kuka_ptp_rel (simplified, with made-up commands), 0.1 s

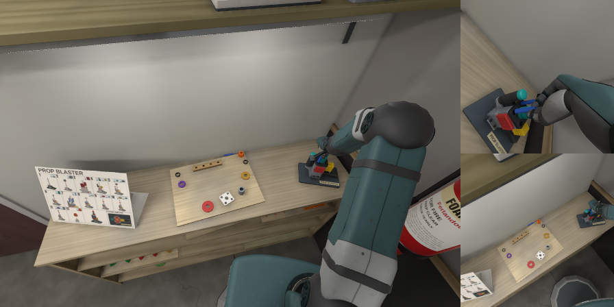R joints 11 45 102 -9 -28, 664 -125 197, 8 -31 -95, 98 19 2, 0, tips 15 36 124, 16 56 125, 6 45 62. Torso joints 781. Base. Head 11 51. Camera 15 187 927, 61 12 -78, 19 -98 0

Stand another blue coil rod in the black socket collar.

PTP_REL {A1 -0.06, A2 0.27, A3 0.74, A4 -2.15, A5 -0.81}
